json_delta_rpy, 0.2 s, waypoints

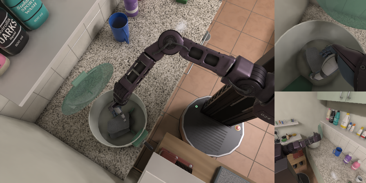R 391 -559 149, 46 50 -73, -6 -81 -58, 67, tips 13 0 104, 18 79 105, 3 79 105, -11 79 102, -23 77 91. Camera 462 -353 1111, -22 -19 -96, -50 86 -6

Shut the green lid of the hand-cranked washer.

{"arm": {"position": {"x": -0.1, "y": 0.7, "z": 51.3}, "rotation": {"roll": -1.7, "pitch": -0.3, "yaw": 0.5}, "thumb": {"thumb_x": 0.1, "thumb_y": -0.2, "thumb_z": -0.2}, "index": {"index_x": 0.0, "index_y": -0.4, "index_z": 0.0}, "middle": {"middle_x": -0.1, "middle_y": 0.2, "middle_z": 0.0}, "ring": {"ring_x": 0.0, "ring_y": 0.1, "ring_z": 0.0}, "little": {"little_x": -0.6, "little_y": 3.0, "little_z": -1.4}}}
